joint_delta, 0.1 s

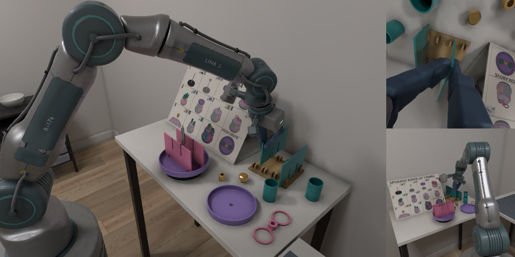R joints 19 28 87 13 47 -35, 667 -174 924, 33 6 -94, -15 99 1, 3. Torso joints 21. Base. Camera 98 -618 1370, 49 72 -49, 82 -57 -2

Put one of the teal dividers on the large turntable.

R499489494497515505497 B500500500
